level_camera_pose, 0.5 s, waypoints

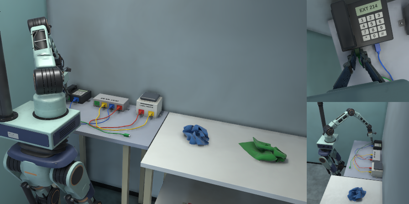R -548 734 1695, 9 97 25, 96 -2 -27, 15. Base. Camera 783, 3 40 92, 100 -7 0
R363684674509597525596498473015 B500500500

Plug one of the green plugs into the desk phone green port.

R363684674509597525596498473030
